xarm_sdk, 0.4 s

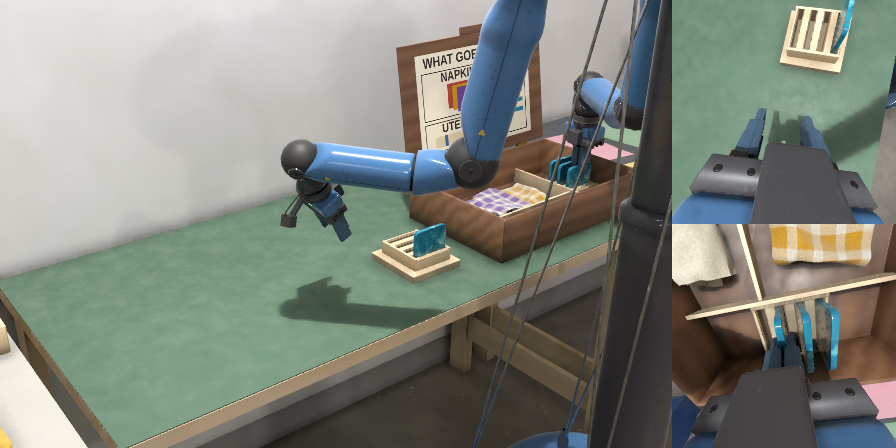R 406 -432 887, 1 0 -100, 100 1 1, 8. L 401 365 945, 20 -50 -84, -98 -5 -20, 50. Base. Camera -872 1269 1678, 74 -53 -42, -58 -81 -1
right.set_servo_cartesian([406.2, -432.2, 887.3, 179.7, 0.1, 90.6])
right.set_gripper_position(73)
left.set_servo_cartesian([400.9, 364.6, 945.1, -166.6, -29.8, -93.5])
left.set_gripper_position(451)
base.move(0.0, 0.0, 0.0)

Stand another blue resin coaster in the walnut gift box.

right.set_servo_cartesian([405.4, -431.9, 887.1, 180.1, 0.0, 90.1])
right.set_gripper_position(209)
left.set_servo_cartesian([400.8, 364.6, 945.2, -166.6, -29.8, -93.5])
base.move(0.0, -0.2, 0.0)
